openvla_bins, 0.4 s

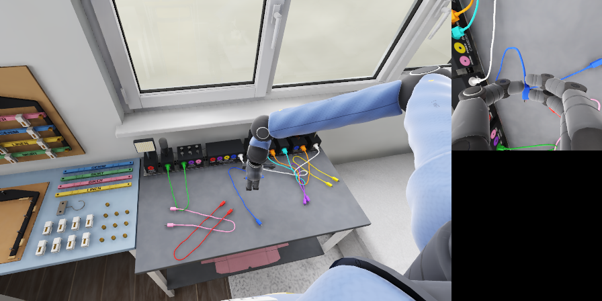R 119 133 1025, 1 48 87, -5 87 -48, 3, tips 0 -16 159, 15 6 160, -15 13 160. Base. Head -16 49. Camera 961, 3 -66 -75

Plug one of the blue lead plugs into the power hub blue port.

108 111 151 134 196 198 0 128 128 128 128 128 128 128 128 128 128 128 128 128 128
